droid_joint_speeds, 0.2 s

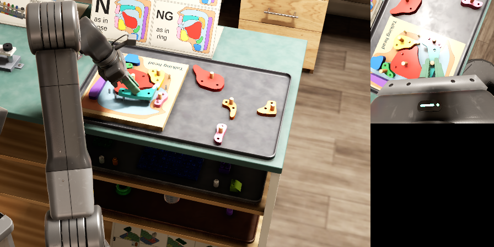R joints -46 38 88 -38 58 108, 540 253 81, 39 -34 -85, -65 -76 0, 11. Torso joints 361. Base. Camera -416 -621 1168, 59 43 -69, 60 -80 2

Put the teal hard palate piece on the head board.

[-0.01, 0.03, 0.07, -0.10, -0.08, 0.08, 1.00, 0.000, 0.000, 0.000, 0.00]
